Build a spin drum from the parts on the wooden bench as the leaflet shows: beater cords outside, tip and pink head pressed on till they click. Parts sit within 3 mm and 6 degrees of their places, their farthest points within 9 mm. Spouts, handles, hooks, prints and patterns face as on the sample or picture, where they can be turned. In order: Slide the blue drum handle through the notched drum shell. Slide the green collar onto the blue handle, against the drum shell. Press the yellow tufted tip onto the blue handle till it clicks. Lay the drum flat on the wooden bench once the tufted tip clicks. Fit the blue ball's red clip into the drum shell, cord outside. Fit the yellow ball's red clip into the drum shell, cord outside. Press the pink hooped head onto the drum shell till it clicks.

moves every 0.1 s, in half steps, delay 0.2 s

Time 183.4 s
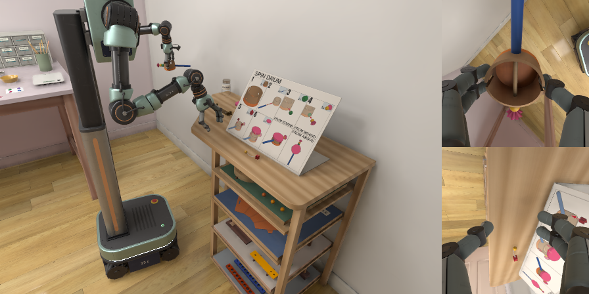C531 R496638530538592501564473572060t500461645i512538647m488537646e408607492 L418614704498596528486528405065t500542645i512460647m488459646e340563686

hold
hold
hold
hold
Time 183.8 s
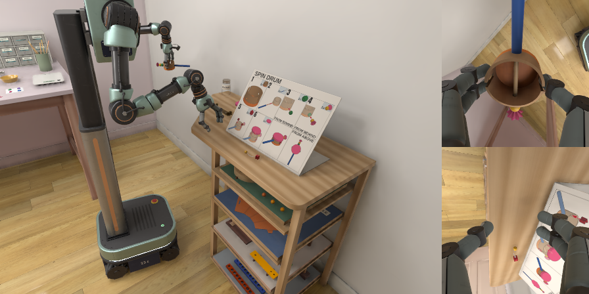C531 R496638530538592501564473572060t500461645i512538647m488537646e408607492 L418614704498596529486528405065t500542645i512460647m488459646e340563686

L499498496
hold
L497498497
hold
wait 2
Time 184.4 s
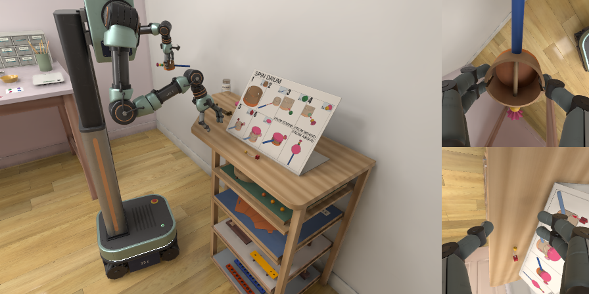C531 R496638530538592501564473572060t500461645i512538647m488537646e408607492 L418614704498596529486528405065t500542645i512460647m488459646e339563686

B500500498
B502501492
B504501482
B505502471
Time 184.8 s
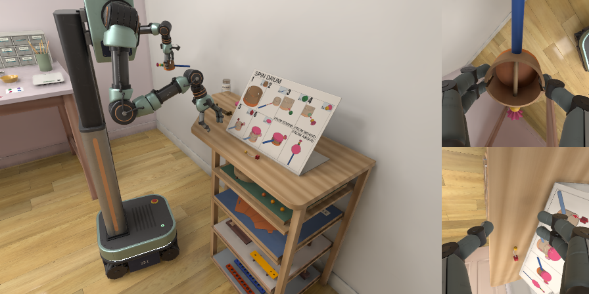C531 R496638529538592501564473572060t500461645i512538647m488537646e408607492 L419614703499596529485528405065t500542645i512460647m488459646e341563687

B507502460
B509502452
B511503444
B512504437
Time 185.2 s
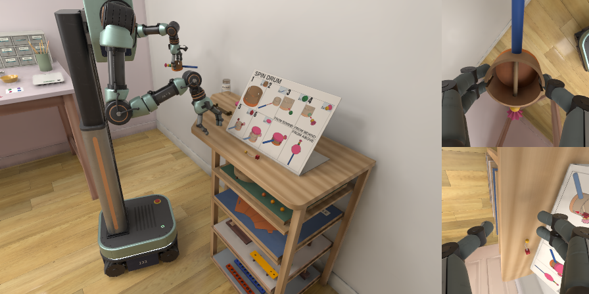C531 R495638518538592497572473564060t500461645i512538647m488537646e402607490 L438614700502596529474528408065t500542645i512460647m488459646e358563692

B513504431
B514503427
B515503423
B515504421
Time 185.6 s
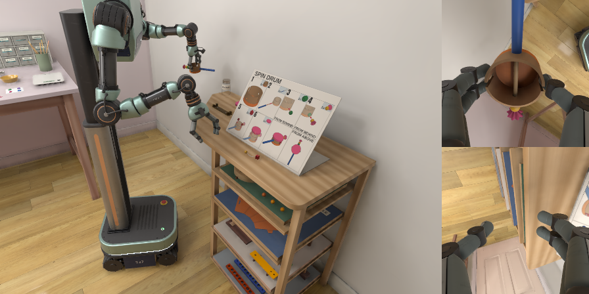C531 R489638497537592489583473548060t500461645i512538647m488537646e393607489 L470614687507596528456528415065t500542645i512460647m488459646e391563696

B515504421
B515504422
B515504424
B514504427
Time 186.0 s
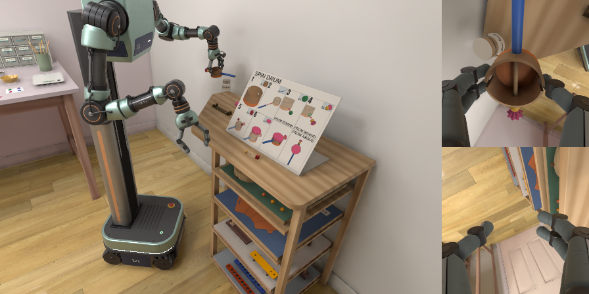C531 R477638476533592481592473527060t500461645i512538647m488537646e382607491 L504614664514596525437528428065t500542645i512460647m488459646e429563692

R498498499 B513503432
B511503440
B510503444
B508502454
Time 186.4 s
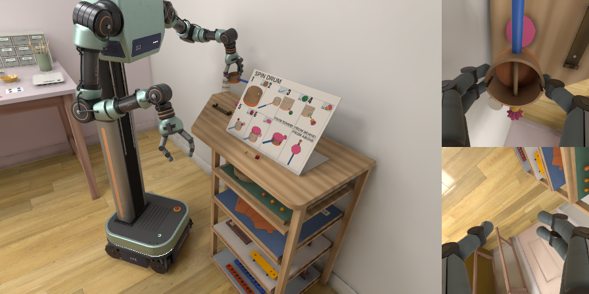C531 R463638459528592474596473507060t500461645i512538647m488537646e372607494 L529614638519596522423528442065t500542645i512460647m488459646e461563681

B507502464
B505502474
B503501483
hold
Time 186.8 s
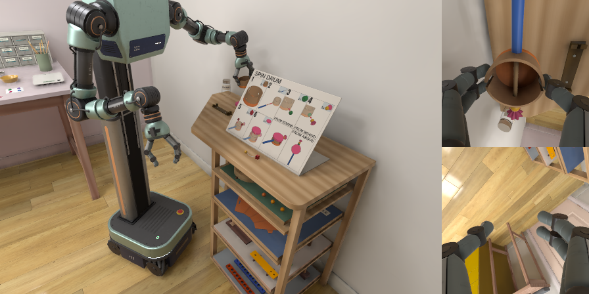C531 R453638452525592471596473495060t500461645i512538647m488537646e367607497 L539614622521596519417528452065t500542645i512460647m488459646e477563672

hold
hold
hold
hold
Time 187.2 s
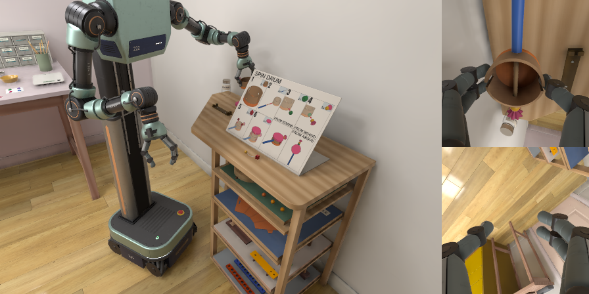C531 R452638451525592471596473494060t500461645i512538647m488537646e367607497 L540614620521596519416528453065t500542645i512460647m488459646e478563671

hold
L500506500500516502500
L502514500500536506500
L506522500501556512500
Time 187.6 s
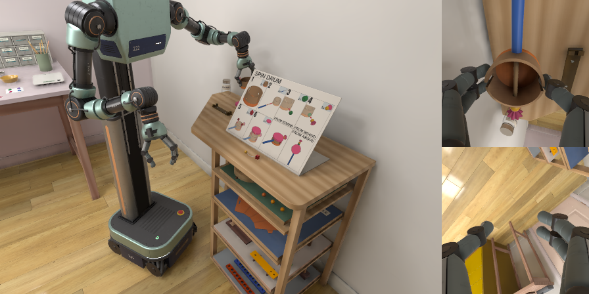C531 R452638451525592471596473494060t500461645i512538647m488537646e367607497 L540615620522596518414528457065t500542645i512460647m488459646e478562672

L508530500501570514500
L510536500500580516500
L514538499500586516500
L519544493501580514500
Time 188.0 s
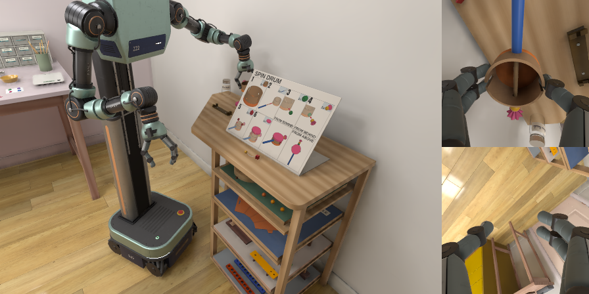C531 R452638451525592471596473494060t500461645i512538647m488537646e367607497 L542622620518598509402517504065t500542645i512460647m488459646e478561672

L521550486501568512500
L525556477500544508500
L527560469500518502500
L520560472502506500500
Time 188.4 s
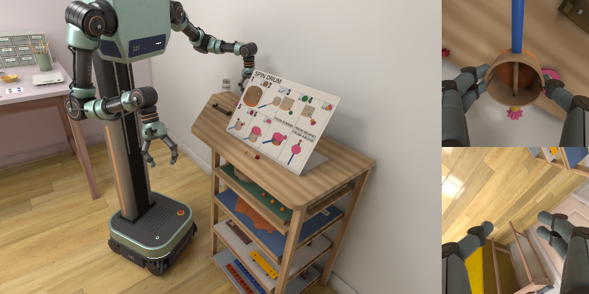C531 R452638451525592471596473494060t500461645i512538647m488537646e367607497 L548633617511599501414509550065t500542645i512460647m488459646e476579661

L508552484
L500546494
L498544500
L499534502
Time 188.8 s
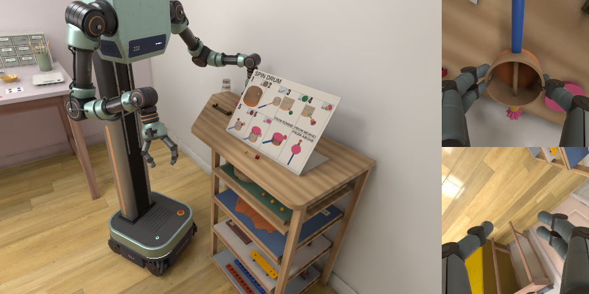C531 R452638451525592471596473494060t500461645i512538647m488537646e367607497 L551646613510599502415508552065t500542645i512460647m488459646e474590649

L498522500
L498510499
hold
hold
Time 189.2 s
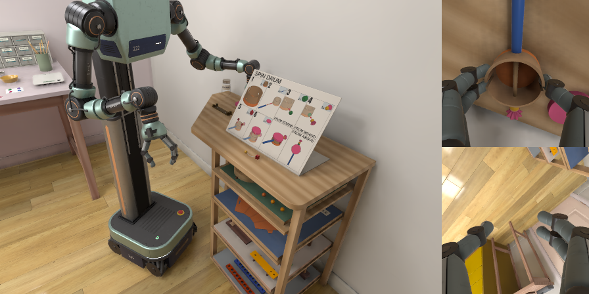C531 R452638451525592471596473494060t500461645i512538647m488537646e367607497 L551651613511599502415508552065t500542645i512460647m488459646e473592647

hold
Lt500484498i500512499m500513499
Lt500494500i500505500m500505500
Lt500501500i500499500m500499500
Lt500502500i500498500m500498500
Lt500503500i500497500m500497500
Lt500504500i500496500m500496500
Lt500507500i500493500m500494500
L498498500t500505500i500495500
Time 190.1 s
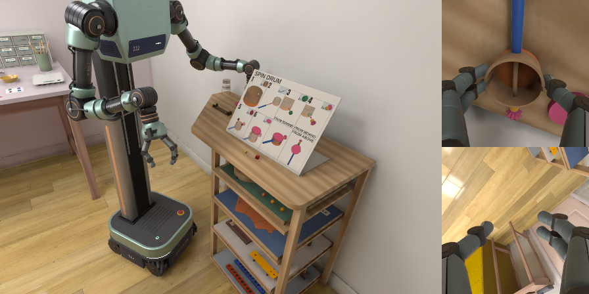C531 R452638451525592471596473494060t500461645i512538647m488537646e367607497 L551651613511599502415508552072t500545646i512456647m488455647e473592647

Lm500497500
Lm500499500
L498496500
L498482500
L498464500
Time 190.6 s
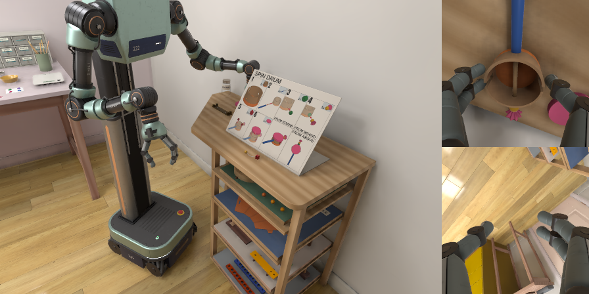C531 R452638451525592471596473494060t500461645i512538647m488537646e367607497 L551651613511599502415508552081t500550646i512452647m488451647e473592647

L501448498
L509440494502502500500
L534456481506508499500
L562482468510516498500t500496500i500503500m500503500
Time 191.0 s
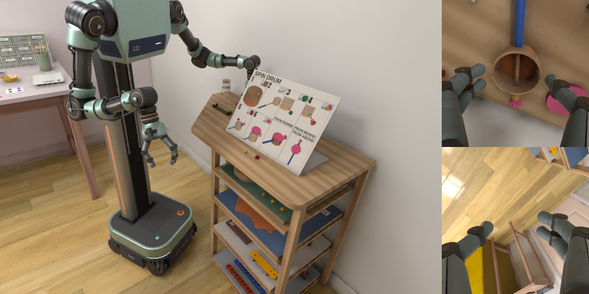C531 R452638451525592471596473494060t500461645i512538647m488537646e367607497 L552642613511599502415508553081t500550646i512452647m488451647e476589649

L574496459512520497500t500488500i500511500m500512500
L576500458514520497500t500488500i500512500
L576500458514520497500i500512500m500512500
L573498461511518495500t500491500i500512500m500512500
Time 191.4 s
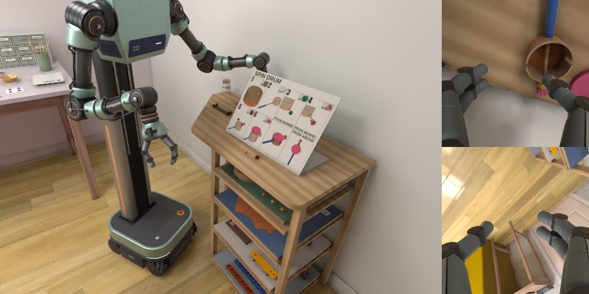C531 R452638451525592471596473494060t500461645i512538647m488537646e367607497 L568640605513599509423505564064t500541646i512460647m488460647e486592629

L570500466511518495500t500489500i500512500m500512500
L567502469511516495500t500488500i500512500m500512500
L547512482507512496500t500488500i500507500m500511500
L524522498t500494500i500506500m500505500
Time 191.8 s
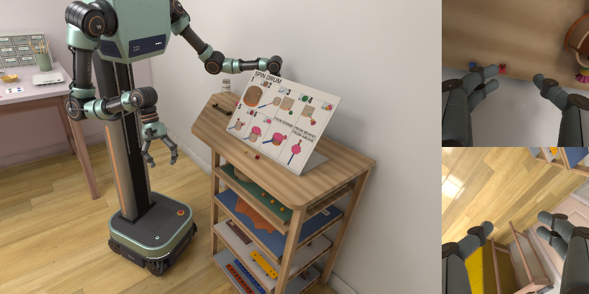C531 R452638451525592471596473494060t500461645i512538647m488537646e367607497 L584640598516598515432500574039t500529646i512473647m488473647e498587611

L509516504t500499500i500502500m500501500
Lt500494498i500506499m500505499
Lt500498500i500502500m500502500
Lt500494499i500504499m500504499
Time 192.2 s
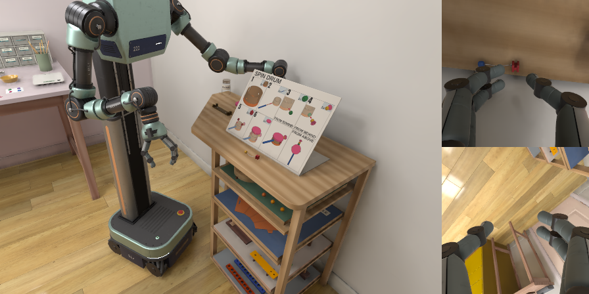C531 R452638451525592471596473494060t500461645i512538647m488537646e367607497 L587644597517597516434500575027t500523645i512478647m488478647e500584609

L498498500t500501501i500499500m500499500
L501508504i500499500m500499500
L504520507501498498500i500499500
L504526509t500501500
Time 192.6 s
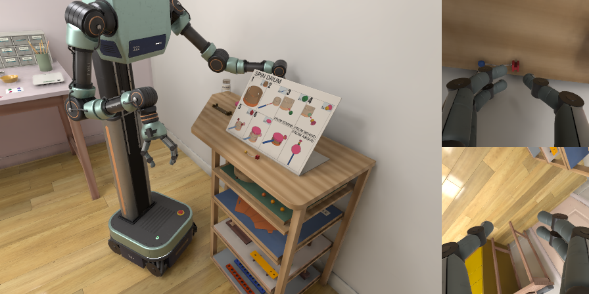C531 R452638451525592471596473494060t500461645i512538647m488537646e367607497 L588645597518597516434500575023t500520645i512480646m488480646e500584609

L504528507
L501528506
L500524502
L500516500
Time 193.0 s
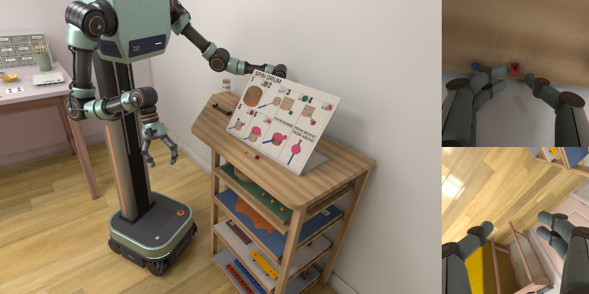C531 R452638451525592471596473494060t500461645i512538647m488537646e367607497 L589651599518597516433500575024t500521646i512480646m488480646e501583607

L498512500
L496506501
hold
Lt500496500i500502500m500503500
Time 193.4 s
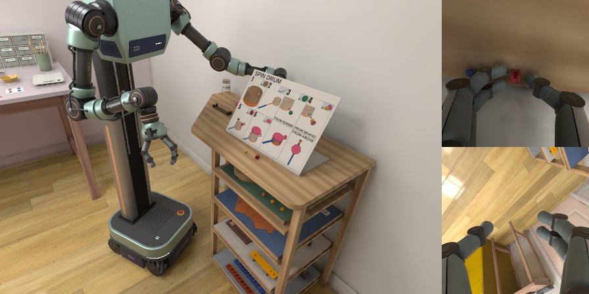C531 R452638451525592471596473494060t500461645i512538647m488537646e367607497 L589654599519597516433500575024t500521646i512480646m488480646e502582606

Lt500495500i500504500m500504500
Lt500495500m500504500
Lt500495500i500504500m500504500
Lt500495500i500504500m500504500
L497500503t500495500i500504500m500504500
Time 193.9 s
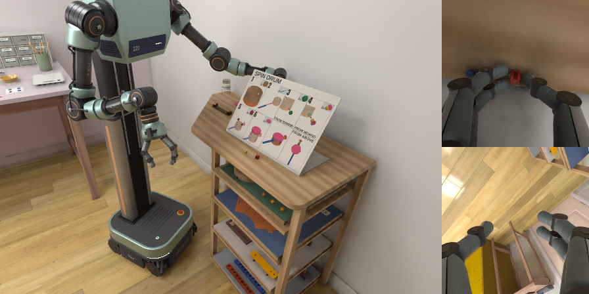C531 R452638451525592471596473494060t500461645i512538647m488537646e367607497 L589654599519597516433500575016t500516646i512483646m488484646e502582606

Lt500497500i500504500m500505500
Lt500500499i500504501m500499500
Li500501501m500499500
Lt500495498i500501499m500503499
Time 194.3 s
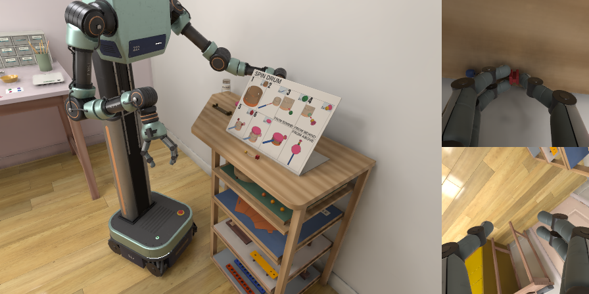C531 R452638451525592471596473494060t500461645i512538647m488537646e367607497 L589654599519597516433500575009t500513646i512486646m488487647e502582606

Lt500492497i500503498m500506498
Lt500490497i500505498m500508498
Li500506498m500508497
hold
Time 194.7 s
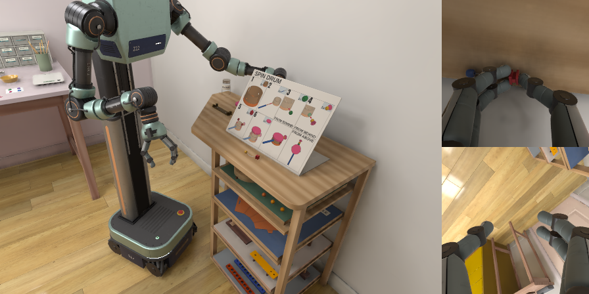C531 R452638451525592471596473494060t500461645i512538647m488537646e367607497 L589655599519597516433500575007t500511645i512486646m488486647e502582606

L498498500t500493497i500506498
L498492500
L496482501t500494498i500505499m500507498
L494470500t500495498i500503499m500505498
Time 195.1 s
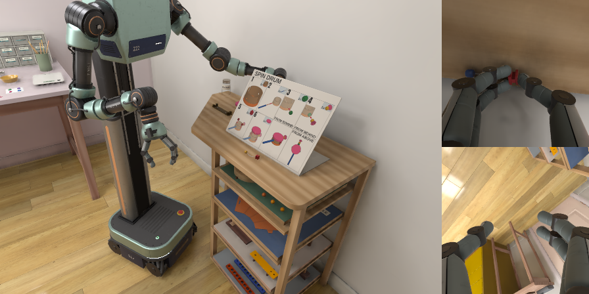C531 R452638451525592471596473494060t500461645i512538647m488537646e367607497 L589654599518597516433500575006t500511645i512487646m488487647e502582606

L491460496
L490458494500498500500
L491466496t500495498
L495478497
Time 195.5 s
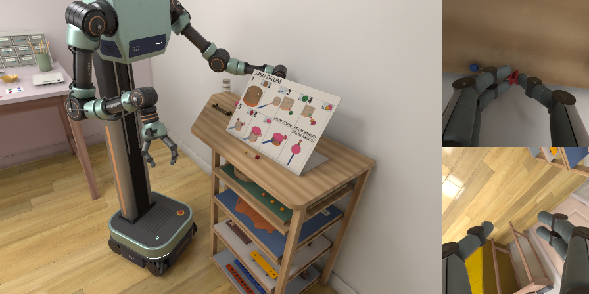C531 R452638451525592471596473494060t500461645i512538647m488537646e367607497 L588648599519597516433500575007t500511645i512487646m488487647e500584608

hold
hold
hold
hold
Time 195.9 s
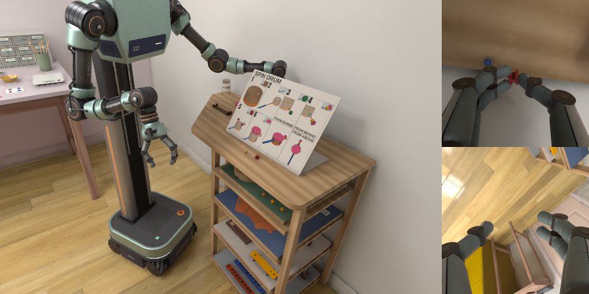C531 R452638451525592471596473494060t500461645i512538647m488537646e367607497 L588645598518597517433500574007t500511645i512487646m488487647e500584609

hold
hold
hold
L483494504500498500500
L466490511498494499500
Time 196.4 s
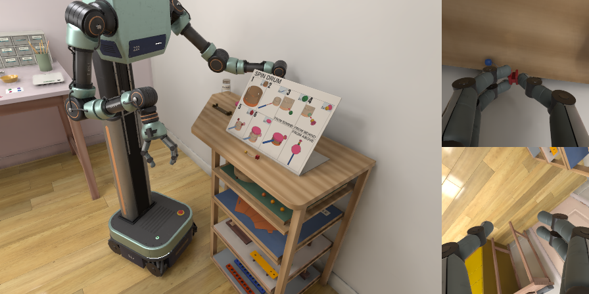C531 R452638451525592471596473494060t500461645i512538647m488537646e367607497 L588645598518597517433500574007t500511645i512487646m488487647e500584609

L450486516496490499500
L441484519494488500500
L437484520494486500500
L439484519494486501500t500494498i500505498m500507498
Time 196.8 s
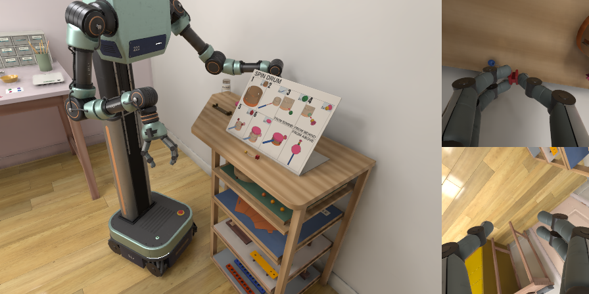C531 R452638451525592471596473494060t500461645i512538647m488537646e367607497 L580643600518597515429502570007t500511645i512487646m488487647e492591617

L443488518494488501500t500493497i500506498m500508497
L447492519496490501500
L455498517498494500500
L461504518t500494498i500504499m500506498
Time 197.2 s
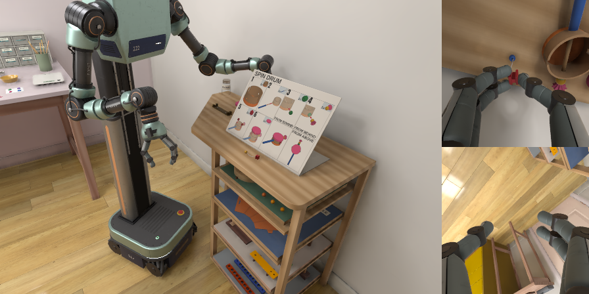C531 R452638451525592471596473494060t500461645i512538647m488537646e367607497 L567640604517598513423505563007t500511645i512487646m488487647e484594629

L467508516t500495498i500503499m500505498
L473508515
L483504508
hold
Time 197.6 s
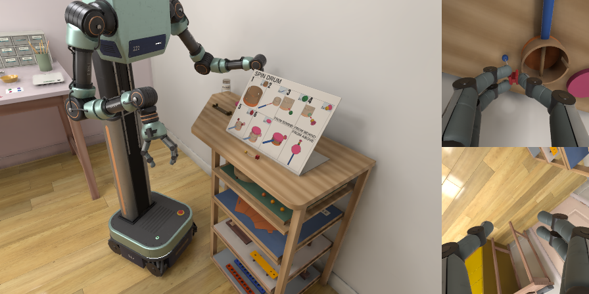C531 R452638451525592471596473494060t500461645i512538647m488537646e367607497 L559641608517598513422505562007t500511645i512487646m488487647e478595636

hold
hold
hold
hold
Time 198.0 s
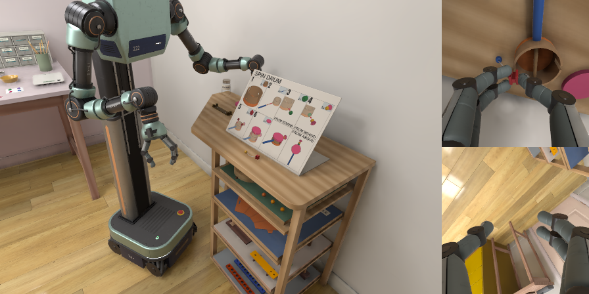C531 R452638451525592471596473494060t500461645i512538647m488537646e367607497 L558642609516598513421505562007t500511645i512487646m488487647e478595637

L498498500
L498502500
L500508500499500502500
L500510498499500504500
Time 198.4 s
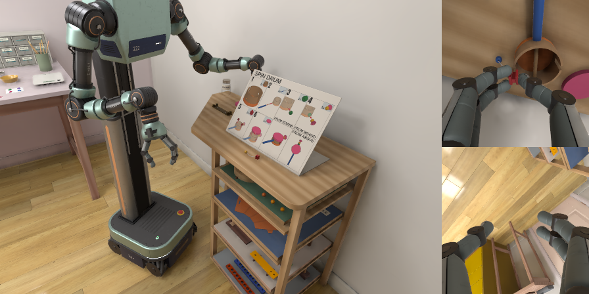C531 R452638451525592471596473494060t500461645i512538647m488537646e367607497 L558642609516598513421505562007t500511645i512487646m488487647e478595637

L498510499
L498508500
hold
hold
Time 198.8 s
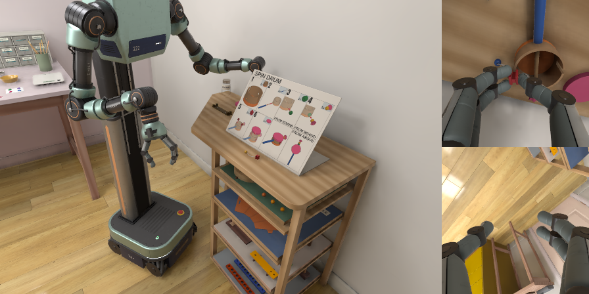C531 R452638451525592471596473494060t500461645i512538647m488537646e367607497 L558645609514598512421504562007t500511645i512487646m488487646e478595636

L498508500
L498518500502498500500
L498524499
L498524499i500504498m500506498
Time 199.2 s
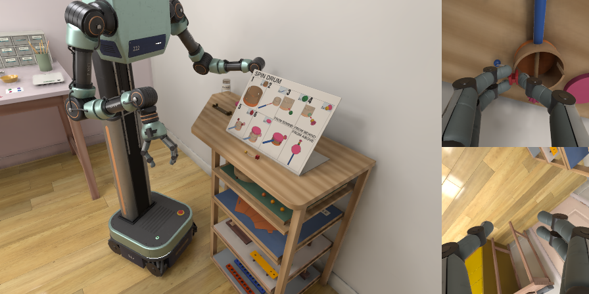C531 R452638451525592471596473494060t500461645i512538647m488537646e367607497 L558646609514598512421504562007t500511645i512487646m488487646e478596635

L498518500t500494498i500505498m500507498
L498514500500500502500t500493497
Li500505498
L498502500t500494498m500506498
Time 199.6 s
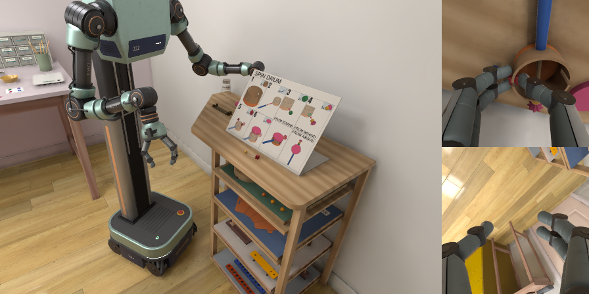C531 R452638451525592471596473494060t500461645i512538647m488537646e367607497 L558651609514598513421503561007t500511645i512487646m488487646e477597633

Lm500507497
Lt500493497
R498500500500498500500t500504501i500496500m500496501 Lt500495498i500504499m500505498
R493514496501488506500t500512501i500488500m500488501 L498500500t500498500i500501500m500502500
